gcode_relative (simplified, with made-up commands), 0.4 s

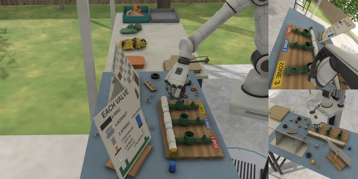R 447 223 930, -1 -6 -100, 17 98 -6, 3, tips 25 48 155, 26 82 157, 9 63 94, -14 59 84, -31 58 76. Base. Camera 192 1454 1723, 34 -79 -51, -92 -38 -1

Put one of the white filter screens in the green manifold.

G91 G1 X-0.4 Y-0.6 Z1.3 A-1.3 B0.3 C0.0 S0.0
